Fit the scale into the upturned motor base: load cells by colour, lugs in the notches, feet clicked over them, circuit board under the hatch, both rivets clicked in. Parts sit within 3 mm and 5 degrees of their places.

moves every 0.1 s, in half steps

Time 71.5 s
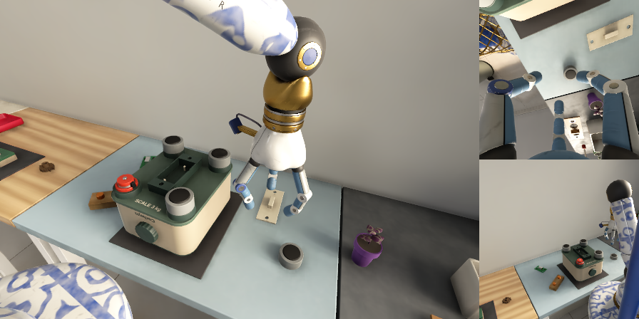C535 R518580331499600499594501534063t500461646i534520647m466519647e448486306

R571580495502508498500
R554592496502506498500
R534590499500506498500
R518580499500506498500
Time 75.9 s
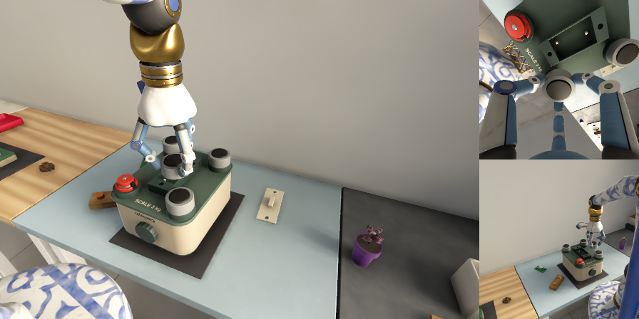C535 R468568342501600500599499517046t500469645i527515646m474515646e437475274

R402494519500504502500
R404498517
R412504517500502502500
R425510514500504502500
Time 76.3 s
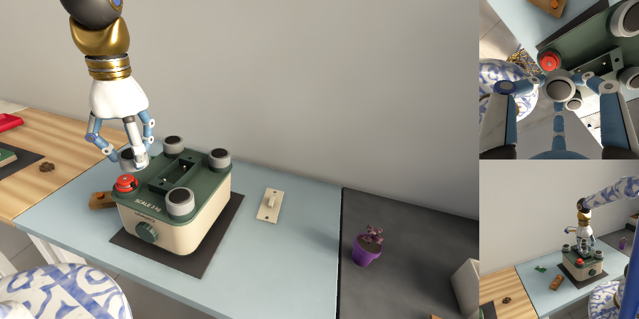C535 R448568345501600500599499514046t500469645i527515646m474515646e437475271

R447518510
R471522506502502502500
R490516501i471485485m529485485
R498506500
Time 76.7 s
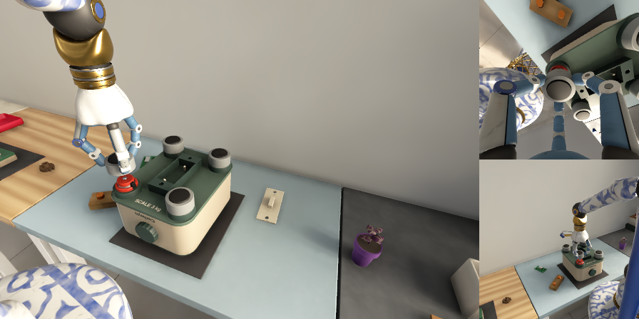C535 R442572346500600500599500513046t500469645i527515646m474515646e435475273

hold
hold
R502512498
R502524494
R502528496
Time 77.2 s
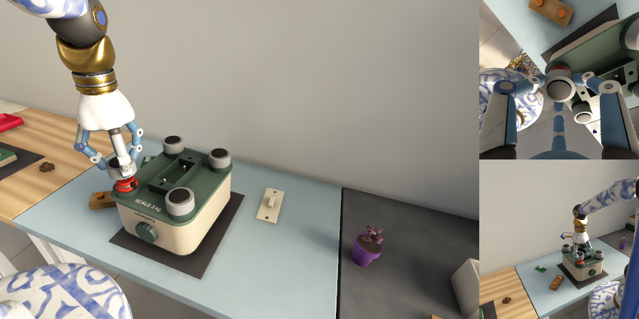C535 R442575346500600500599500513046t500469645i527515646m474515646e435475274

R502528496
R502524498
R502518498
R500512500
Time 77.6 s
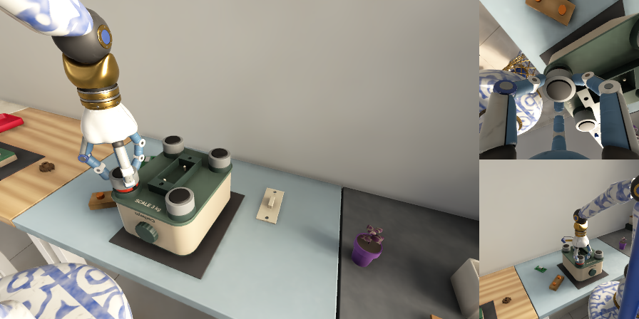C535 R443580345500600500599500513046t500469645i527515646m474515646e433475276

R500510500
R500512500
R500514500
R500514500
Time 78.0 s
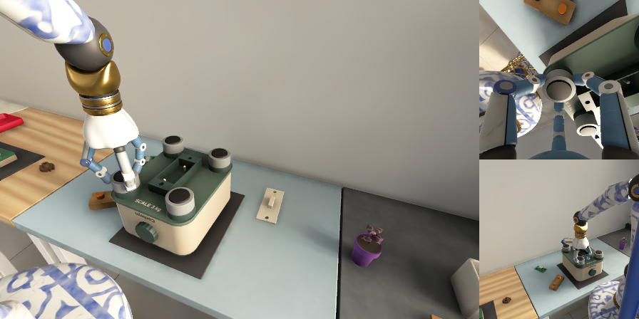C535 R443582345500600500599500513046t500469645i527515646m474515646e432475278

R500518500
R500522500
R500522500
R500522500
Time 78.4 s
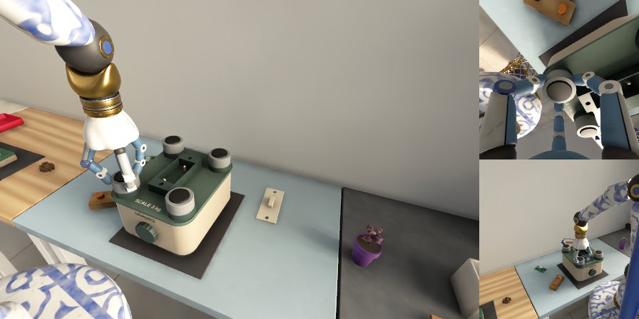C535 R443583345500600501599500513046t500470645i527515645m474515645e432475279

hold
hold
R500512498
R500502498
R500498500
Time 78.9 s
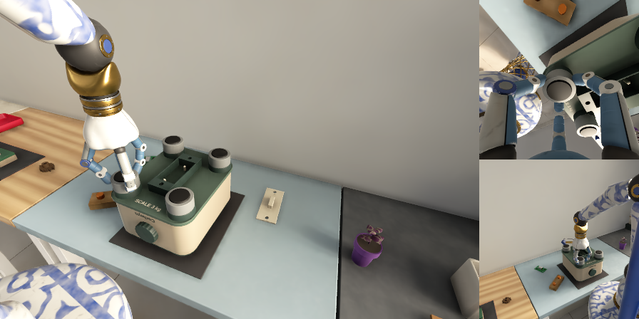C535 R443583345500600500599500513046t500469645i527515645m474515645e432476278

R500496500
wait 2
Rt500516494i478487490m522487490
Rt500506499i492495498m508495498
Rt500499500i500501500m499500500
Rt500499500i501501500m499501500
Rt500499499i501501499m499501499
Rt500498500i501501500m499501500
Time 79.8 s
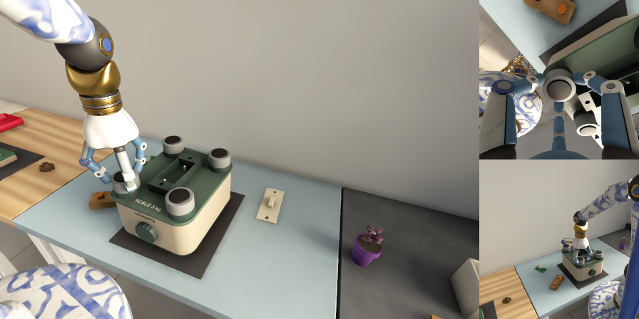C535 R443582345500600500599500513052t500466645i530517646m471517646e432475278

Rt500497500i502501500m498501500
Ri502501500
Ri502501500m497502500
Rt500498500i502501500m497502500
Rt500498501
Rt500498501
Ri501501501
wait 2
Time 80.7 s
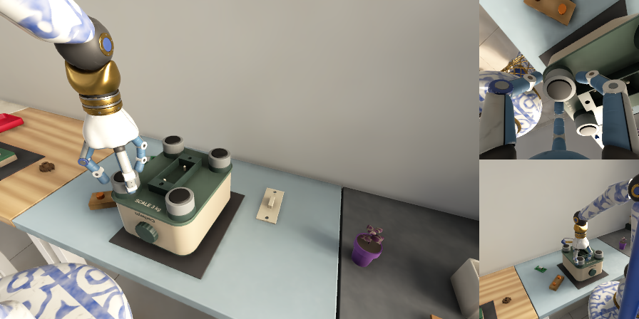C535 R443582345500600500599500513061t500462646i533519647m467519646e432475278

R500482500
R500464502500502500500t500502501i497498500m502499501
R495454520500508500500t500508500i492496499m506496500
R489454545500512500500t500512500i489494500m510494500
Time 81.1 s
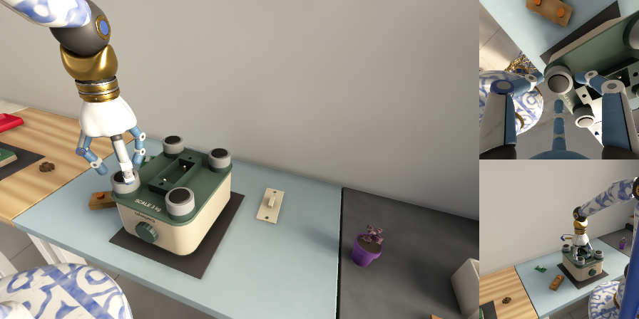C535 R442575347500600501599500510056t500464647i531518647m469518647e433475275

R482470577498514500500t500503499i497498499m503498499e453510563
R479490597498516500500t500510497i487492496m513493496e433522593
R474504606500516500500t500504500i497498500m503499500
R476510606502516500500t500503501i498499501m502499501
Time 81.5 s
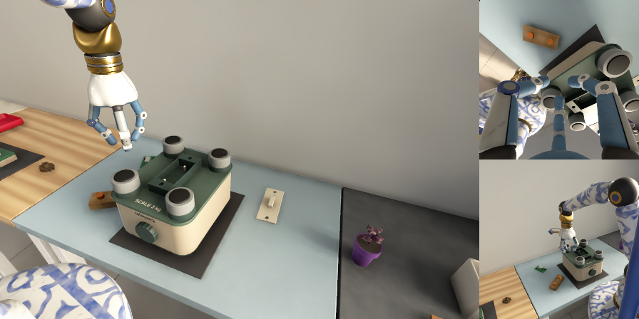C535 R437572367500600499600500499032t500475645i520511645m480512644e421480293

R478518607502516500500t500503499i495497499m504498499
R478524605502516500500t500513494i482490491m517490492
R476532603502516500500t500499501i501501501m499500501
R479540599504516500500t500495503i507504503
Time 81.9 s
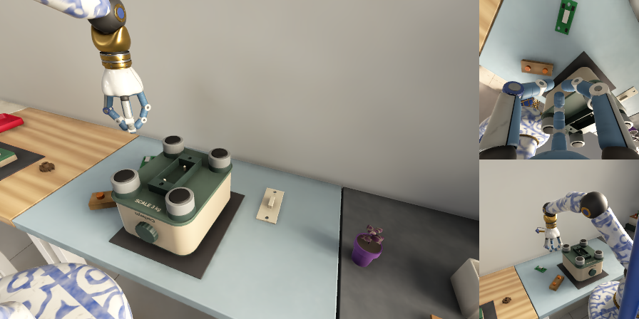C535 R432577390500600499599499486014t500482643i511506642m488507642e413492315

R481554593504514500500
R482566583502514500500
R485582571502516500500
R490590555504516500500
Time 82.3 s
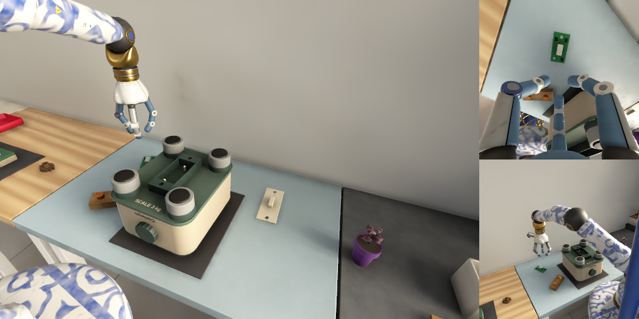C535 R427591409501600499597499475034t500475647i521512646m478512646e412510332

R493588536504516502500
R496580522502516502500
R501560512502516500500
R502540504502516500500
